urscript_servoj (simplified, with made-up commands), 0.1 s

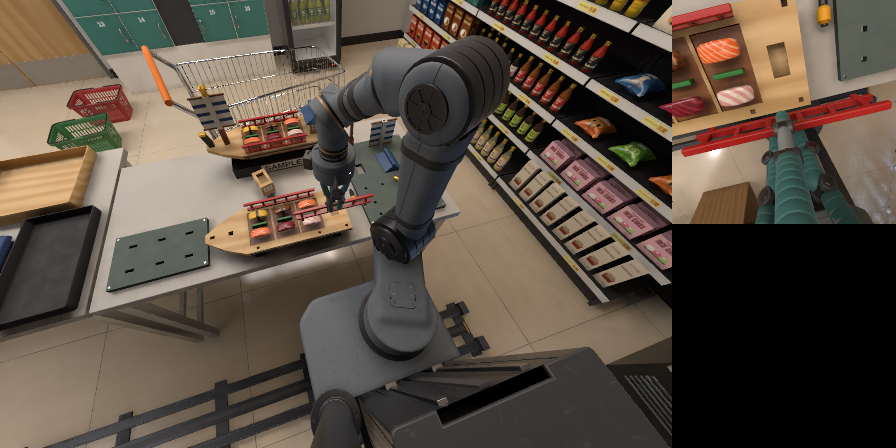R joints 23 -47 -4 133 -16 59 -21, 406 27 158, 0 -1 -100, 49 -87 1, 16. Torso joints 724. Base. Camera 5 148 727, 50 -16 -85, -30 -95 0
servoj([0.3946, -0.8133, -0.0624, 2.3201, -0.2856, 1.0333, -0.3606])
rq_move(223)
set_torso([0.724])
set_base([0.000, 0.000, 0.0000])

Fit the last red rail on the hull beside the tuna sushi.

servoj([0.2690, -0.8324, -0.0160, 2.3331, -0.2536, 0.9579, -0.1999])
rq_move(255)
set_base([0.000, 0.000, -0.0001])
